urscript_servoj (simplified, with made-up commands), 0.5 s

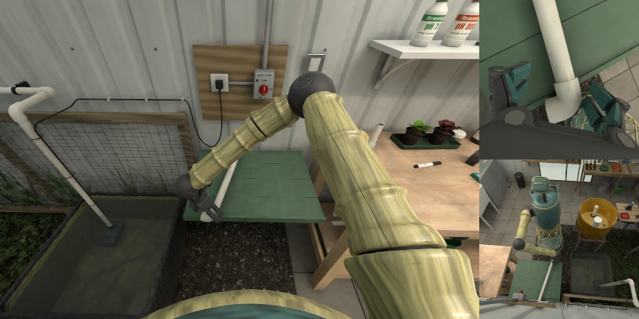R joints 104 8 50 107 84 67 -29, 640 39 766, 18 -28 -94, -80 -59 2, 100. Torso joints 639. Base. Head -9 41. Camera 133 -13 1496, 74 -11 -66, -15 -99 0
servoj([1.8235, 0.1371, 0.8641, 1.8732, 1.4628, 1.1667, -0.4980])
rq_move(27)
set_torso([0.639])
set_base([0.000, 0.000, 0.0000])
set_head([-0.1499, 0.7205])

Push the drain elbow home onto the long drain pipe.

servoj([1.7617, 0.0986, 0.9178, 1.7193, 1.7180, 1.2794, -0.0448])
set_base([0.000, 0.000, 0.0002])
set_head([-0.1484, 0.7208])
